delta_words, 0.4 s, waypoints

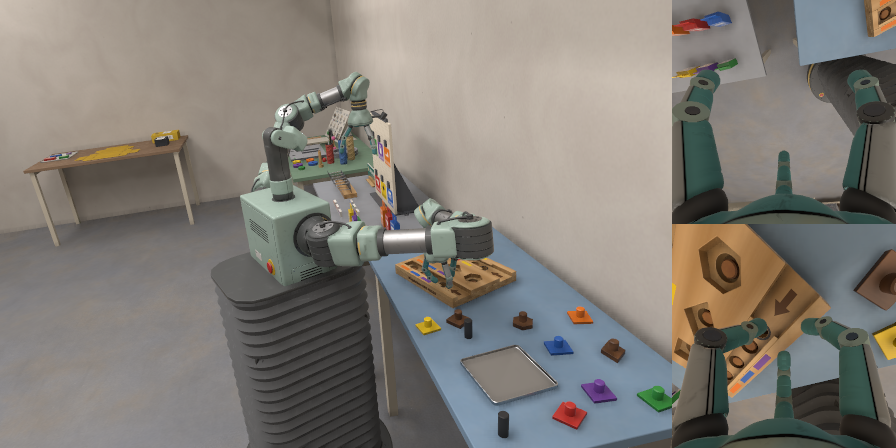R 258 753 1342, 18 98 13, -77 22 -59, 45, tips 0 -31 146, 26 15 146, -27 15 147. L 56 432 1854, 0 100 0, 49 0 -87, 142, tips 0 82 147, 71 -41 147, -71 -41 147. Base. Camera 1648, -4 37 93, 99 11 0

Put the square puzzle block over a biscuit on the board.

R right 14 down 8 near 135 tipnear 9 ccw 13 tipleft 9 close 1t500500500i500500500m500500500 L right 1 B500500500
